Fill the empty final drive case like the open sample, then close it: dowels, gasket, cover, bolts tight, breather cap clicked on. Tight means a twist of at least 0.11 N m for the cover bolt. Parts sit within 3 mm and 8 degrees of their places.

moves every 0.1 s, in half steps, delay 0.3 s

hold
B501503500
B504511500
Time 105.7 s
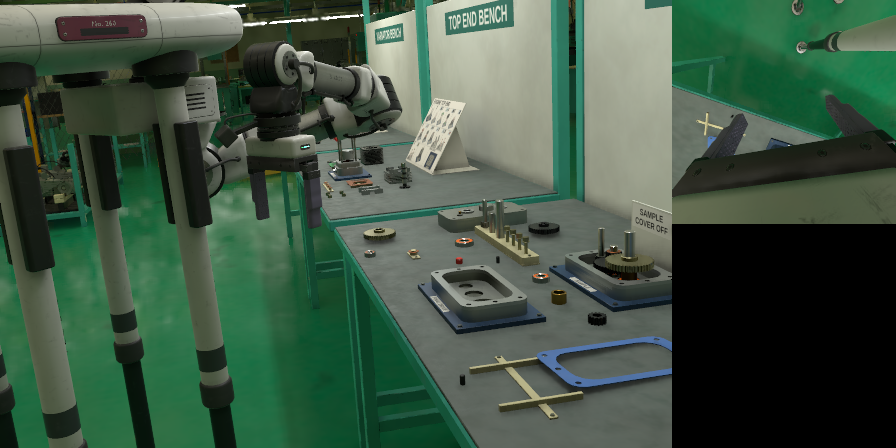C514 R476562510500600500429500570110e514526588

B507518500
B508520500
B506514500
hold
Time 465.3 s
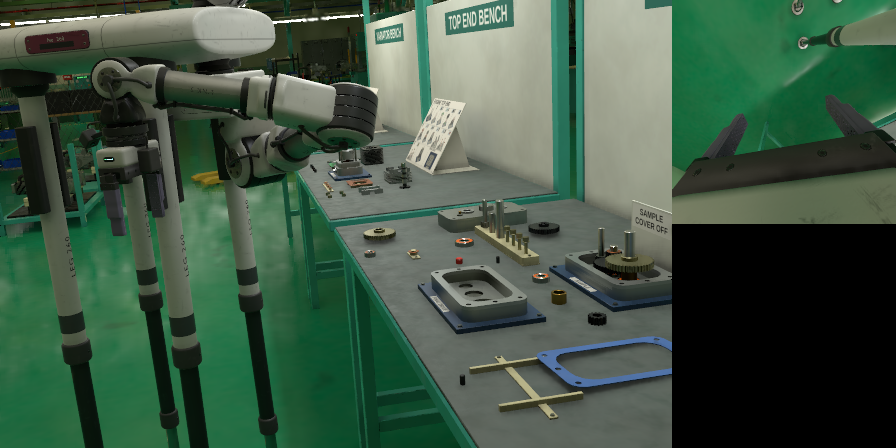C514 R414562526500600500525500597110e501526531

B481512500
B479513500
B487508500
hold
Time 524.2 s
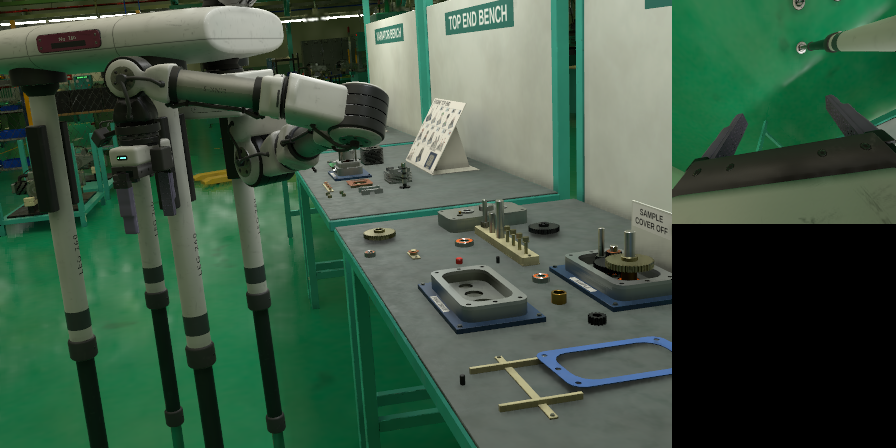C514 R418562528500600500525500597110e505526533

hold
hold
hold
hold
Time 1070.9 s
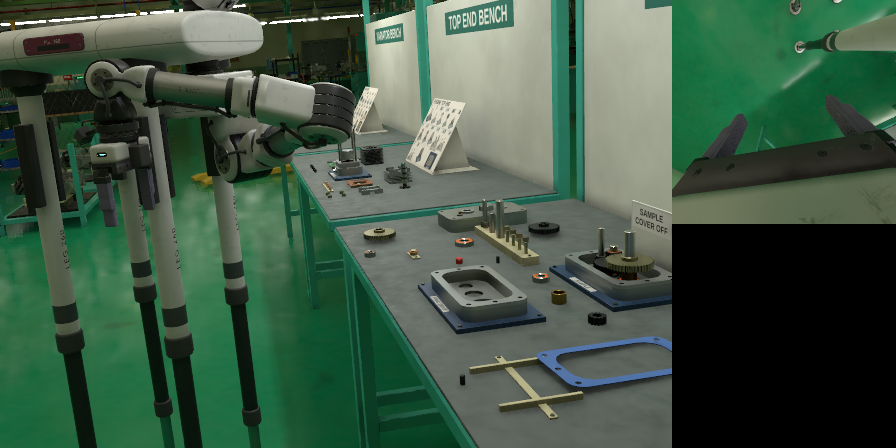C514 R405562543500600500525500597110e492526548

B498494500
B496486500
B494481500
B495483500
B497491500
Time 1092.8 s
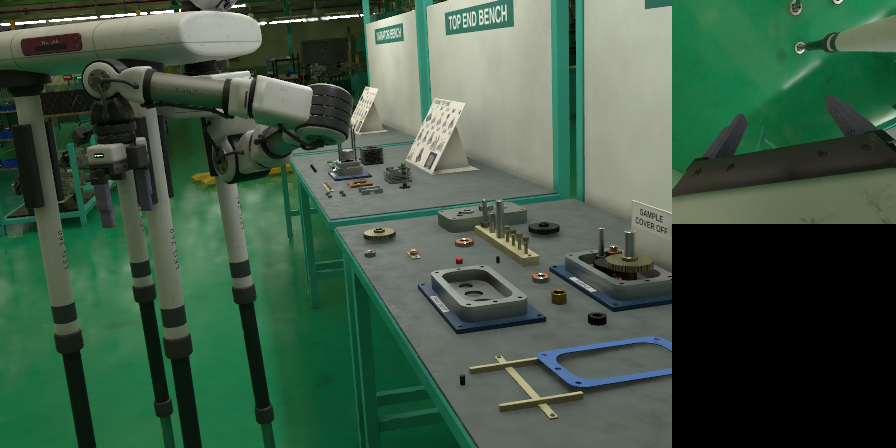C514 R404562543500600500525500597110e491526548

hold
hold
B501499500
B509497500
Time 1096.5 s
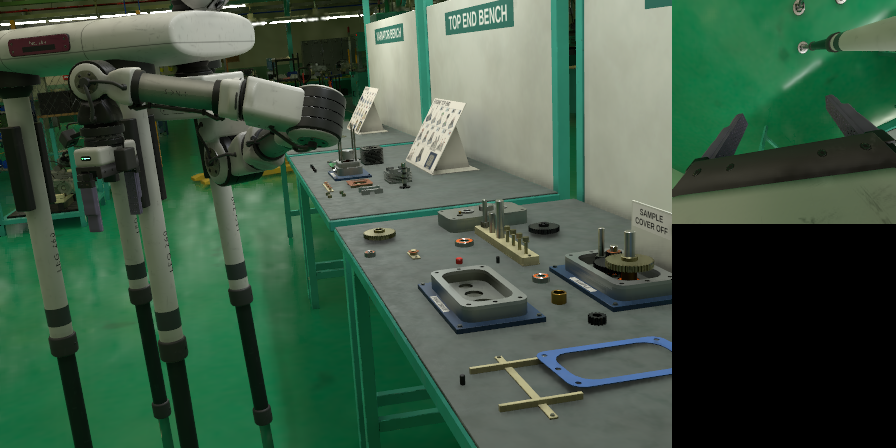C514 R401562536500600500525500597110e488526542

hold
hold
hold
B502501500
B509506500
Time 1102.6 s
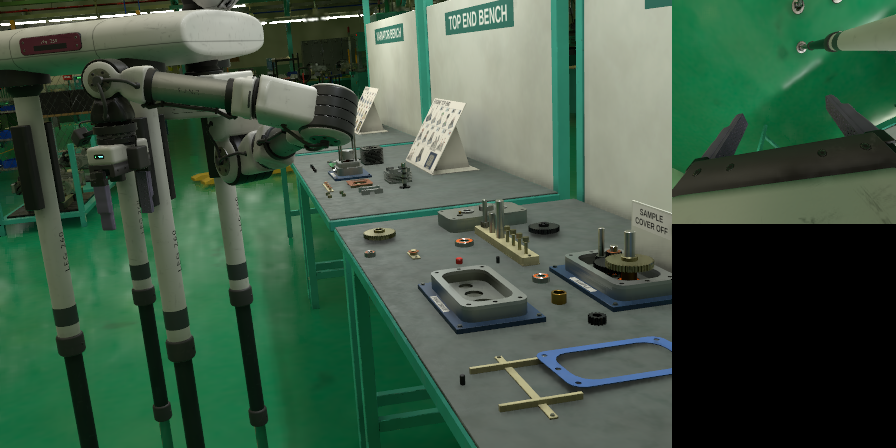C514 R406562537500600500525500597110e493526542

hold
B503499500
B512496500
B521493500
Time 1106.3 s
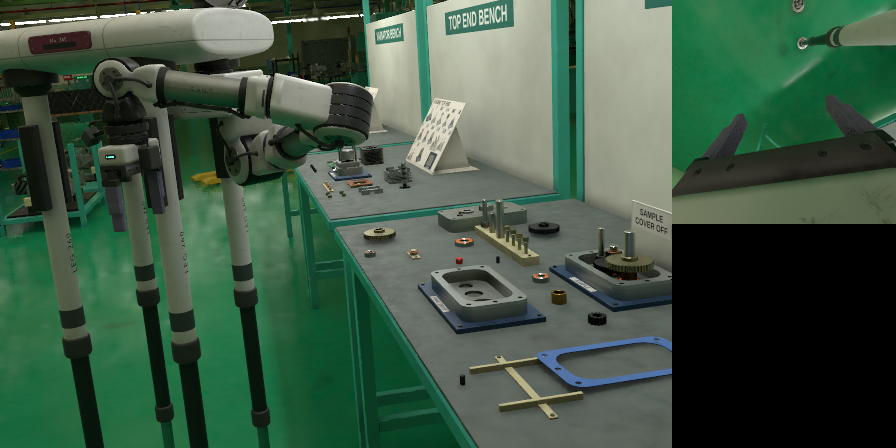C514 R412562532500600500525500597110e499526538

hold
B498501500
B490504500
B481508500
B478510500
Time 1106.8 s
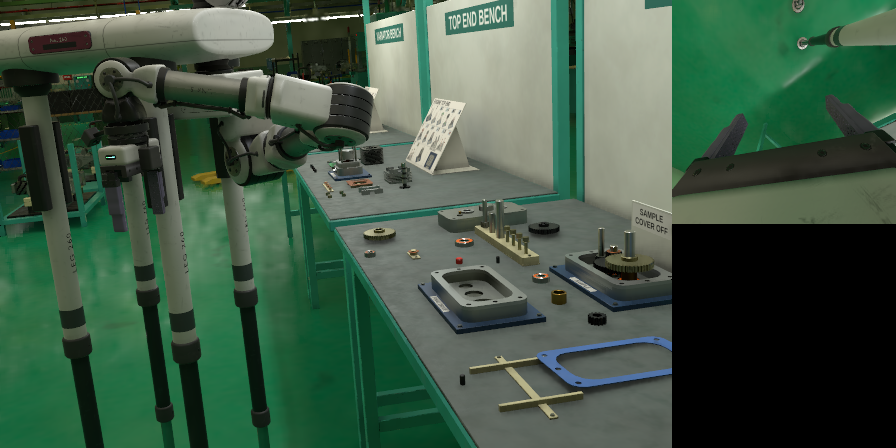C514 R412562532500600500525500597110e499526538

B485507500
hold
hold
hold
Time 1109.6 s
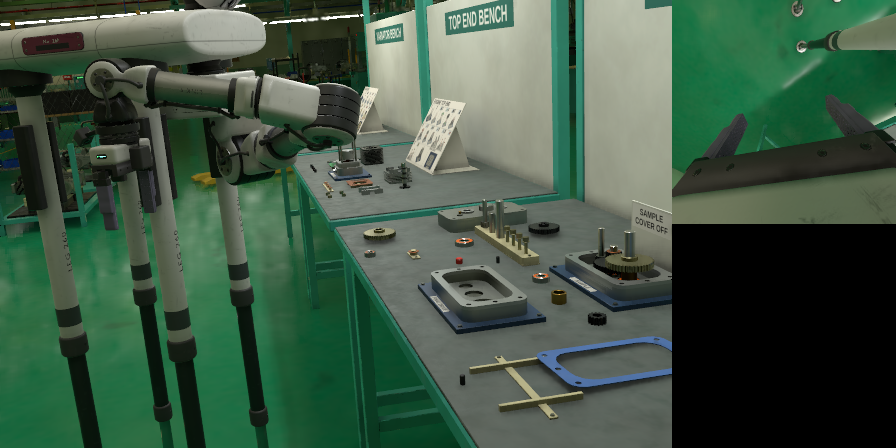C514 R406562537500600500525500597110e495526542

hold
hold
hold
hold
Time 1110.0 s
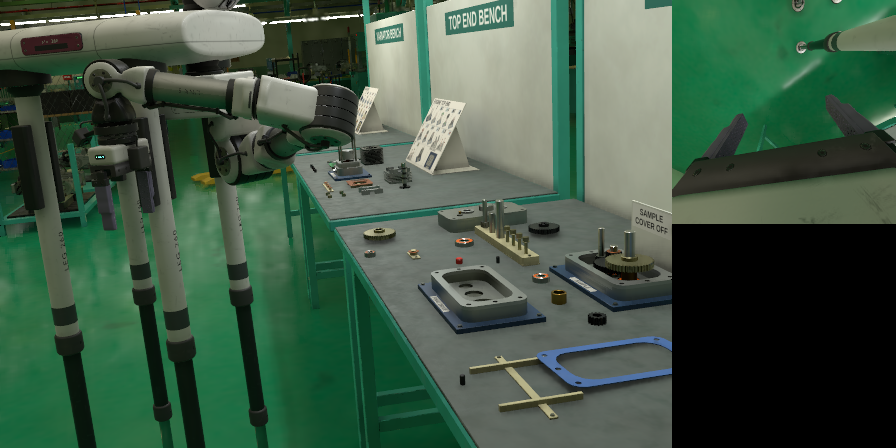C514 R406562538500600500525500597110e493526543

hold
hold
B493502500
B484505500
B478507500
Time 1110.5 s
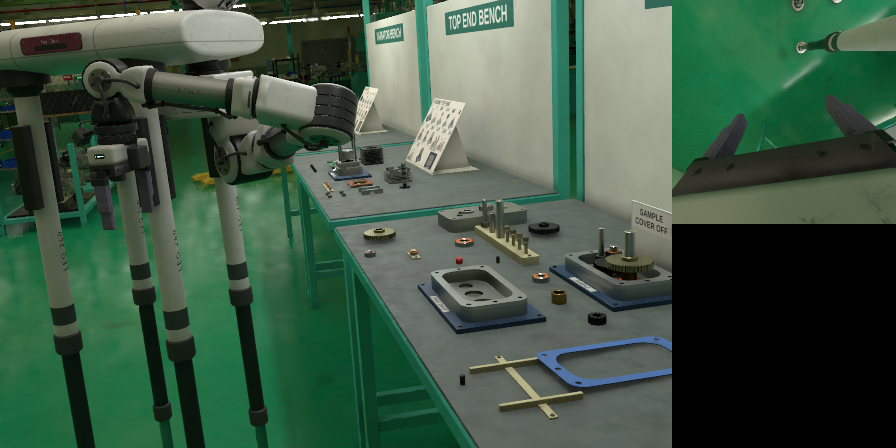C514 R406562538500600500525500597110e493526543

B483505500
hold
hold
hold
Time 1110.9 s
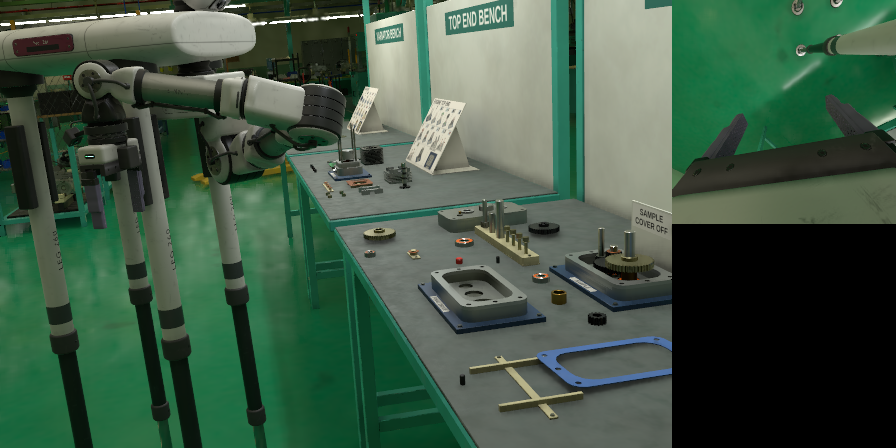C514 R400562542500600500525500597110e488526546

hold
hold
hold
hold
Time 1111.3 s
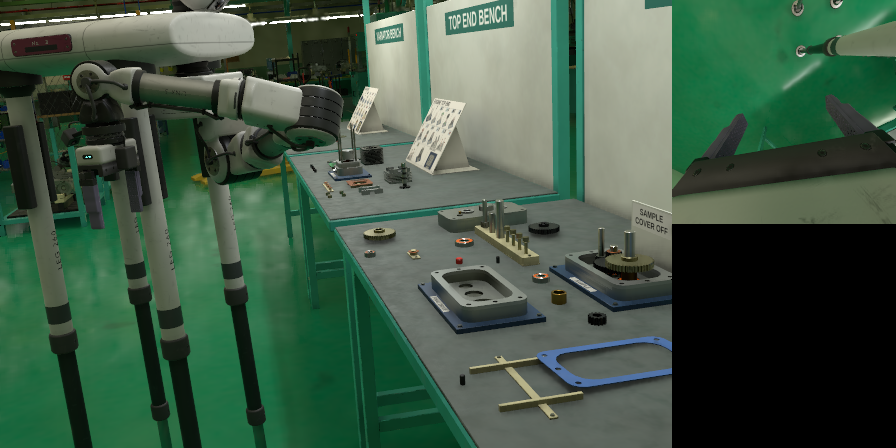C514 R400562542500600500525500597110e487526547

hold
B501500500
B508497500
B517492500
B522490500
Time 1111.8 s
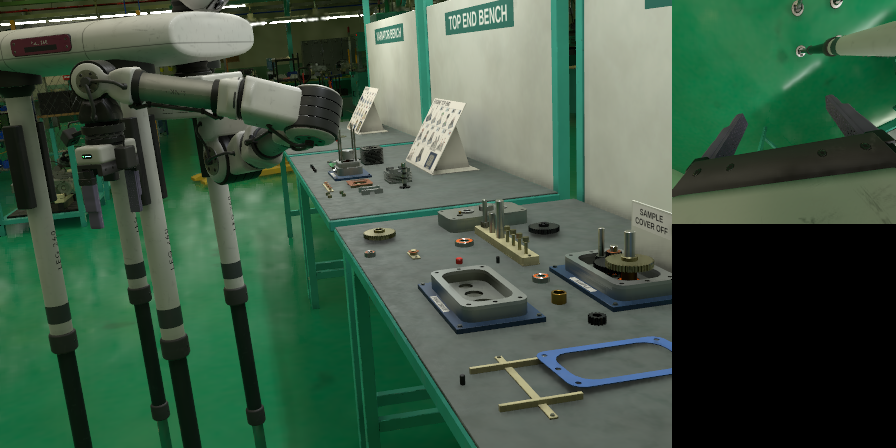C514 R400562542500600500525500597110e487526547

B516493500
hold
hold
hold
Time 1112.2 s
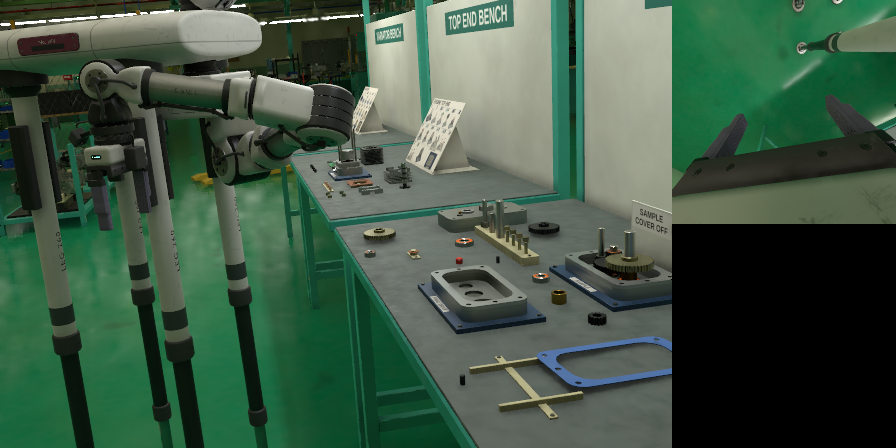C514 R406562537500600500525500597110e492526543

hold
hold
hold
hold
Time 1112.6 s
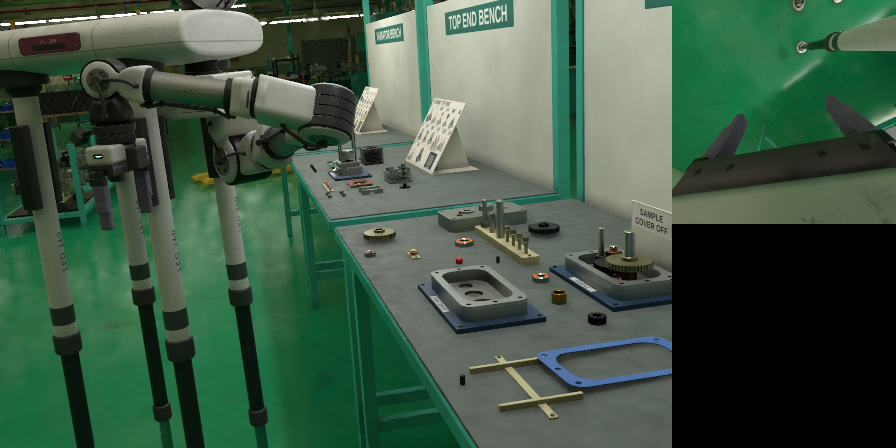C514 R406562537500600500525500597110e493526542

hold
B499500500
B493504500
B484509500
B479512500
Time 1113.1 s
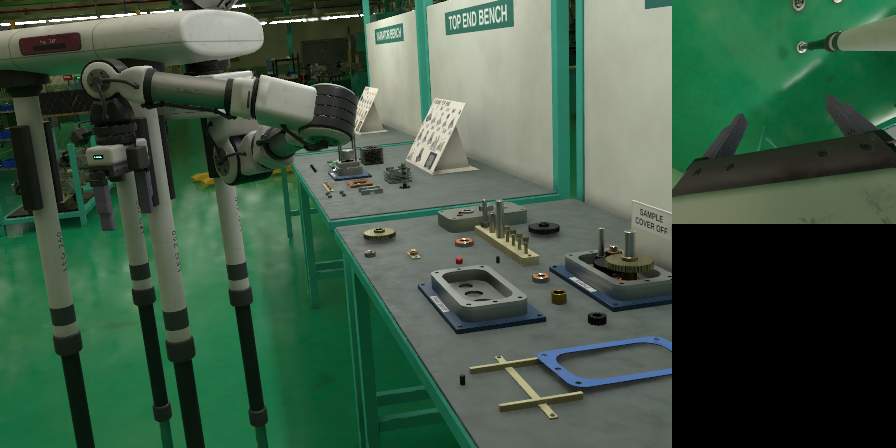C514 R406562537500600500525500597110e493526542

B485509500
hold
hold
hold
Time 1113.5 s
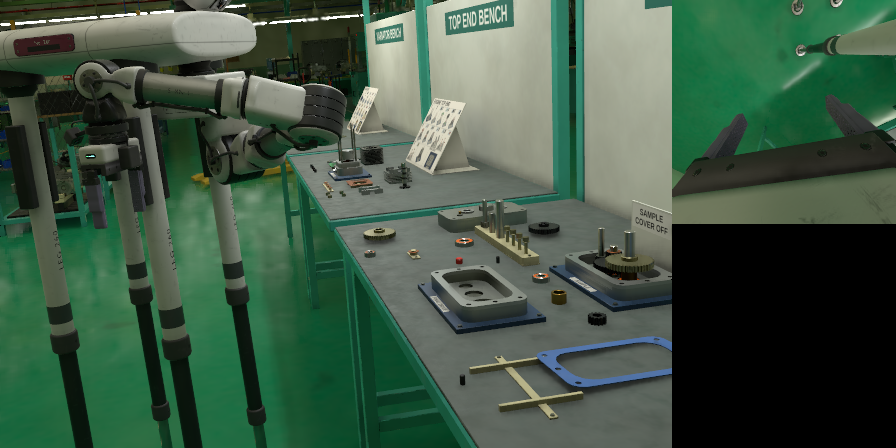C514 R399562543501600500525500597110e487526548

hold
hold
hold
hold
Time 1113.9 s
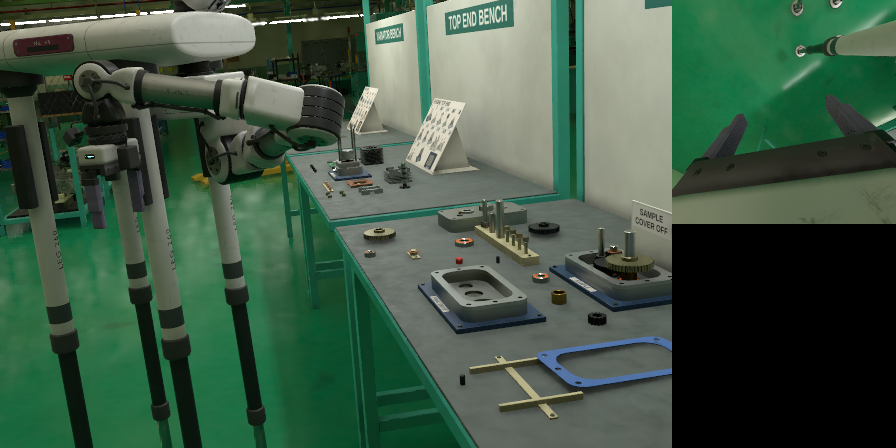C514 R400562542500600500525500597110e488526548

hold
B501499500
B508495500
B517489500
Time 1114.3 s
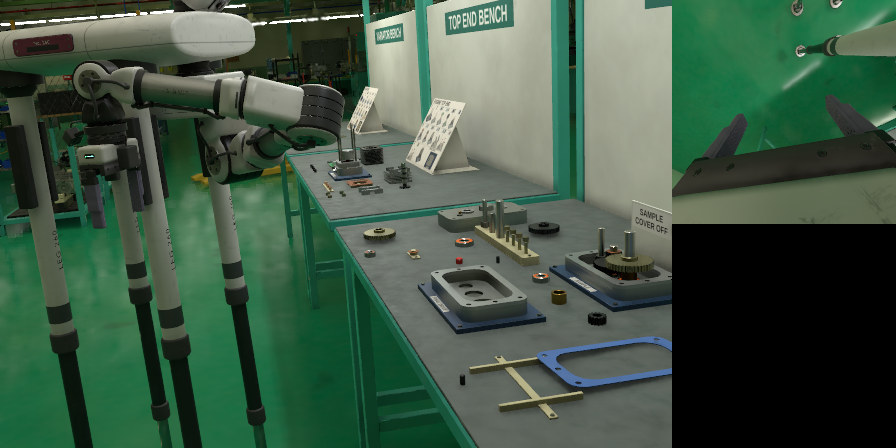C514 R400562542500600500525500597110e488526548

B522486500
B516490500
hold
hold
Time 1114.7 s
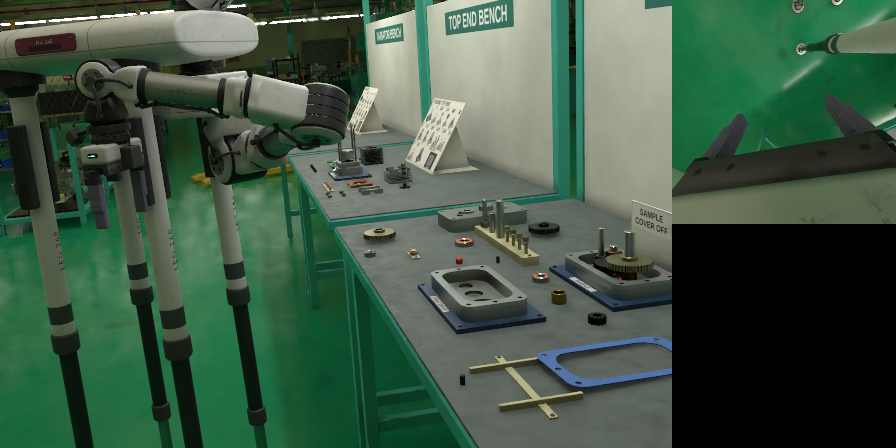C514 R404562538500600500525500597110e490526545

hold
hold
hold
hold
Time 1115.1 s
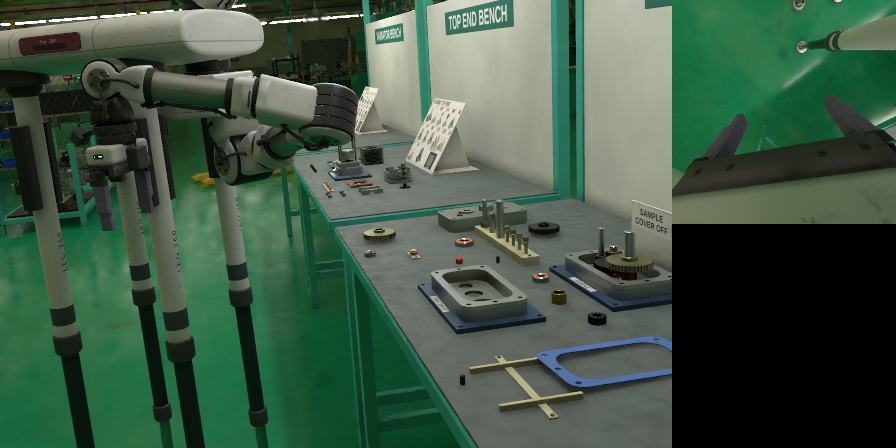C514 R406562536500600500525500597110e494526541

hold
hold
B500501500
B497506500
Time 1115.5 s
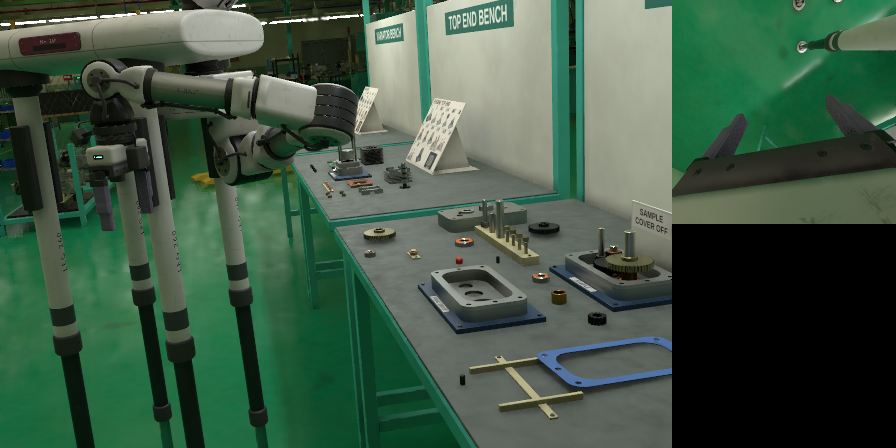C514 R406562536500600500525500597110e493526541

B493513500
B491518500
B492517500
hold
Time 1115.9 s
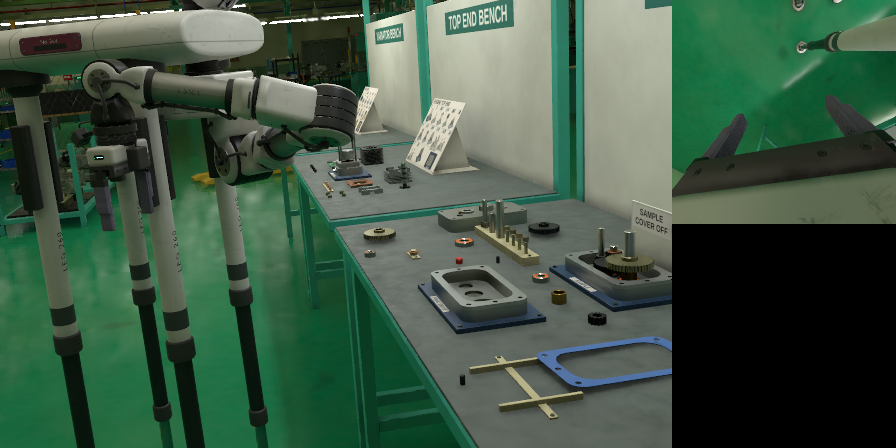C514 R406562537500600500525500597110e493526542

hold
hold
hold
hold
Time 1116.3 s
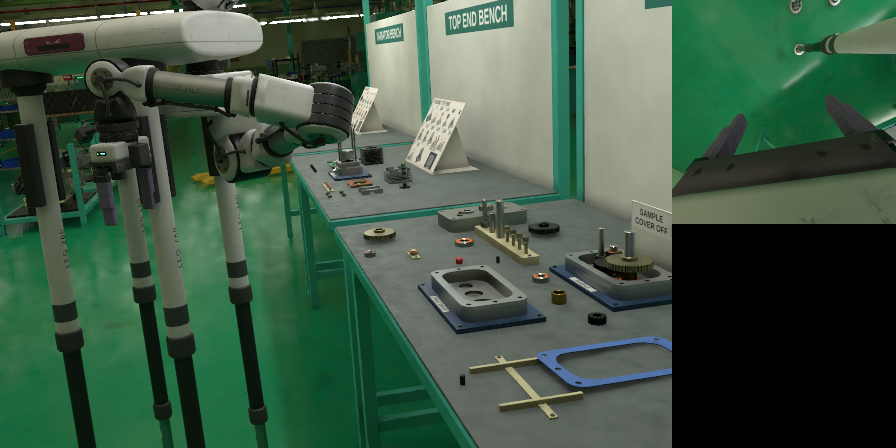C514 R405562544500600500525500597110e492526549

hold
hold
hold
hold
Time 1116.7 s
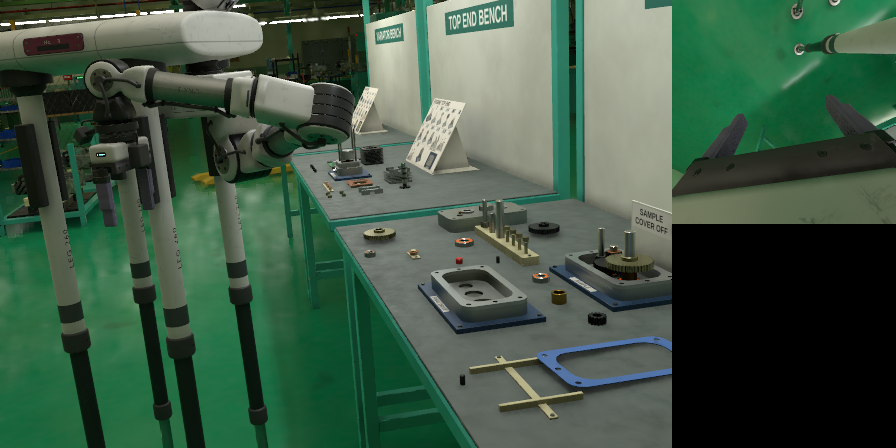C514 R405562543500600500525500597110e492526549

B504498500
B513494500
B521491500
B522491500
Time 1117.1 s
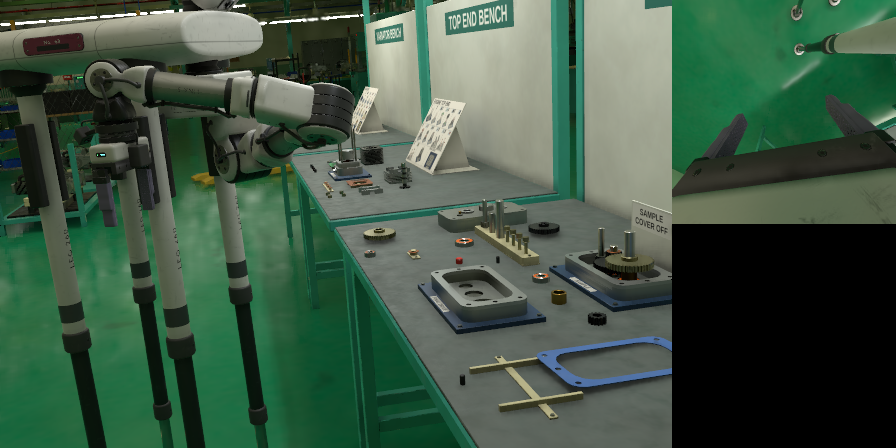C514 R405562543500600500525500597110e492526549

hold
hold
hold
hold
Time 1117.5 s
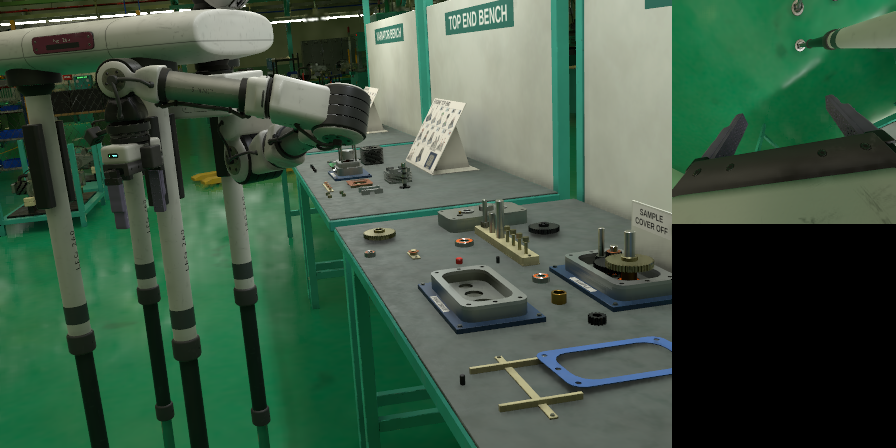C514 R412562537500600500525500597110e499526543

hold
hold
hold
hold
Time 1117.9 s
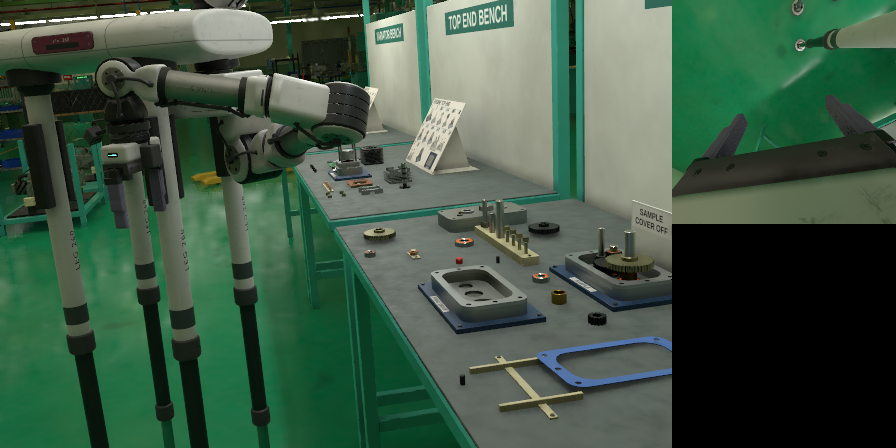C514 R411562538500600500525500597110e499526544

B499494500
B498485500
B498479500
B498480500
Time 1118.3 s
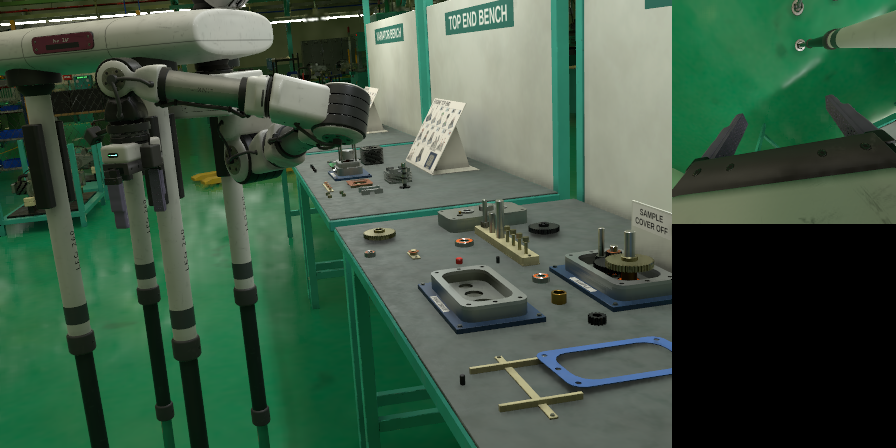C514 R411562538500600500525500597110e499526544

B499487500
hold
hold
hold
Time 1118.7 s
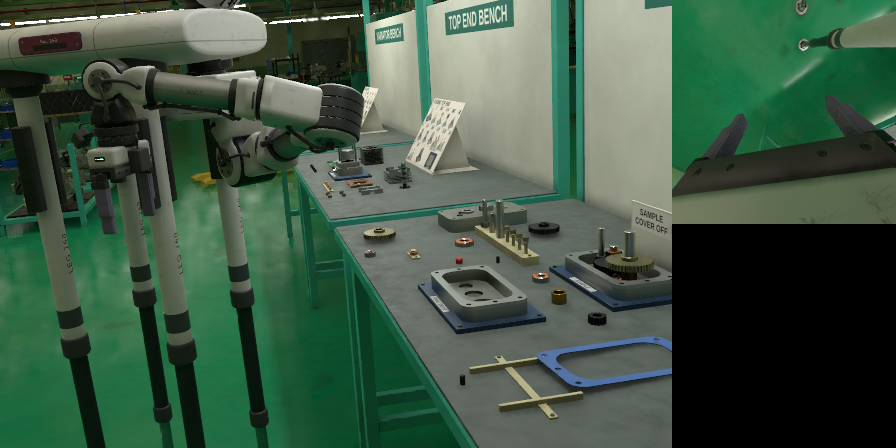C514 R408562530500600500525500597110e496526537

hold
hold
hold
B500506500
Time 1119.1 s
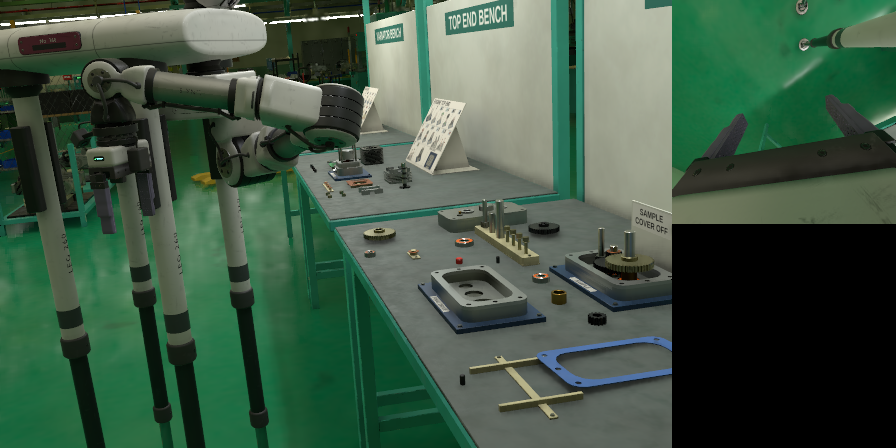C514 R408562530500600500525500597110e496526536

B500514500
B500520500
B501519500
B501511500
hold
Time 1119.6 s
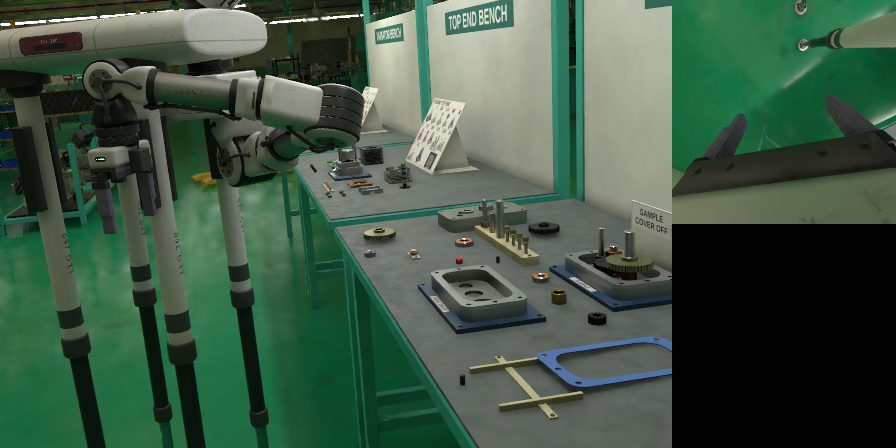C514 R409562532500600500525500597110e496526538

hold
hold
hold
hold
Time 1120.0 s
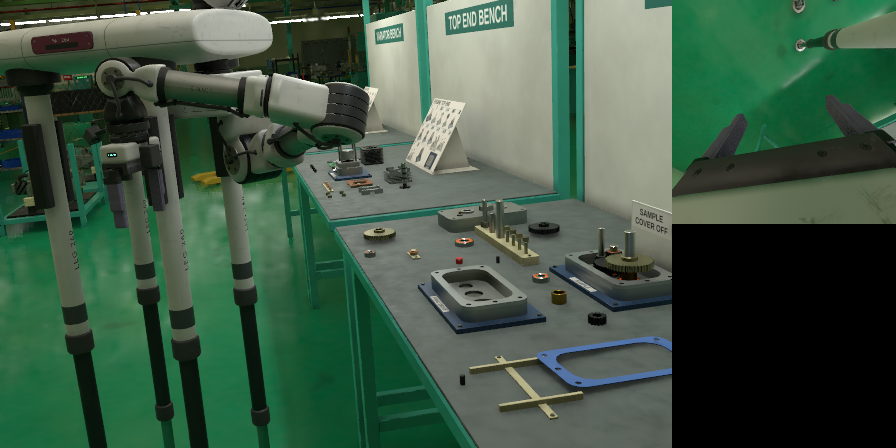C514 R411562538500600500525500597110e498526543

hold
B498501500
B491505500
B482509500
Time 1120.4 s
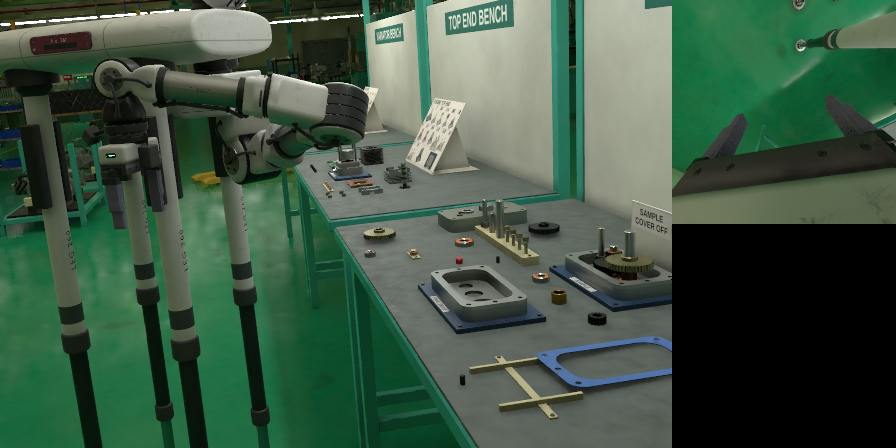C514 R410562538500600500525500597110e498526543

B479510500
B486506500
hold
hold
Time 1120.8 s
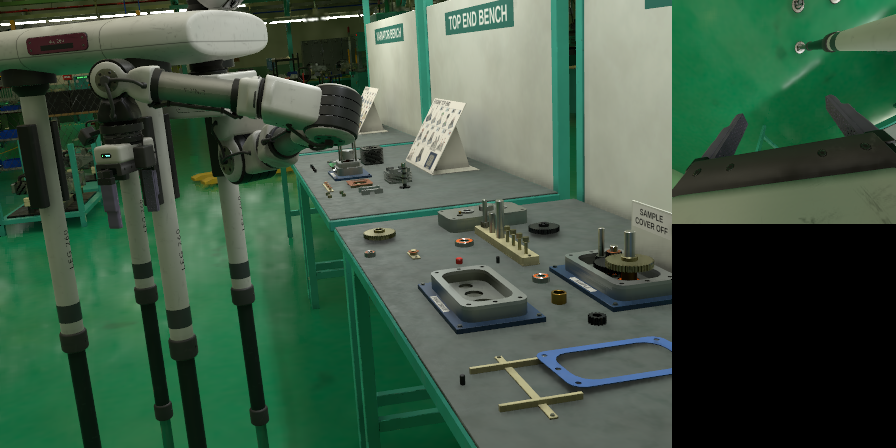C514 R405562542500600500525500597110e493526548

hold
hold
hold
hold
